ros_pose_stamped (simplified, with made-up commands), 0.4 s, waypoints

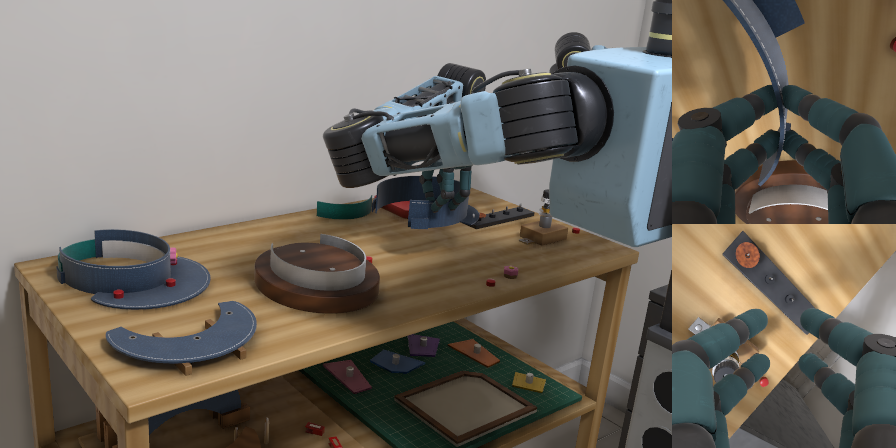R 492 -270 975, 38 -2 -93, 67 -69 29, 21, tips 19 -19 131, 19 19 131, -19 19 131, -19 -19 131. L 433 14 917, 7 -1 -100, -98 17 -7, 0, tips 19 4 130, 19 -8 131, -19 -8 130, -19 4 130. Base. Camera -548 987 1365, 75 -56 -34, -58 -81 5
right_pose: {position: {x: 0.4918, y: -0.2702, z: 0.9754}, orientation: {x: 0.902, y: 0.387, z: 0.171, w: 0.087}}
right_gripper: {position: 0.0212}
right_thumb: {thumb_x: 0.0186, thumb_y: -0.0186, thumb_z: 0.1313}
right_index: {index_x: 0.0186, index_y: 0.0189, index_z: 0.1311}
right_middle: {middle_x: -0.0186, middle_y: 0.0189, middle_z: 0.1311}
right_ring: {ring_x: -0.0186, ring_y: -0.0188, ring_z: 0.1311}
left_pose: {position: {x: 0.4326, y: 0.0142, z: 0.9170}, orientation: {x: -0.644, y: 0.764, z: -0.024, w: 0.023}}
left_gripper: {position: 0.0000}
left_thumb: {thumb_x: 0.0188, thumb_y: 0.0041, thumb_z: 0.1297}
left_index: {index_x: 0.0186, index_y: -0.0080, index_z: 0.1306}
left_middle: {middle_x: -0.0186, middle_y: -0.0082, middle_z: 0.1299}
left_ring: {ring_x: -0.0186, ring_y: 0.0040, ring_z: 0.1295}
base: {forward: 0.0000, left: 0.0000, turn_left: 0.000}

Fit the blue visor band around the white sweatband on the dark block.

right_pose: {position: {x: 0.4917, y: -0.2690, z: 0.9760}, orientation: {x: 0.902, y: 0.387, z: 0.171, w: 0.088}}
right_gripper: {position: 0.0210}
right_thumb: {thumb_x: 0.0186, thumb_y: -0.0188, thumb_z: 0.1313}
right_index: {index_x: 0.0186, index_y: 0.0187, index_z: 0.1314}
right_middle: {middle_x: -0.0186, middle_y: 0.0187, middle_z: 0.1314}
right_ring: {ring_x: -0.0186, ring_y: -0.0186, ring_z: 0.1314}
left_pose: {position: {x: 0.4515, y: 0.1379, z: 0.9209}, orientation: {x: -0.390, y: 0.920, z: -0.023, w: 0.008}}
left_thumb: {thumb_x: 0.0181, thumb_y: -0.0220, thumb_z: 0.1117}
left_index: {index_x: 0.0186, index_y: 0.0315, index_z: 0.0979}
left_middle: {middle_x: -0.0186, middle_y: 0.0300, middle_z: 0.0985}
left_ring: {ring_x: -0.0186, ring_y: -0.0319, ring_z: 0.0983}
base: {forward: -0.0001, left: -0.0001, turn_left: 0.000}
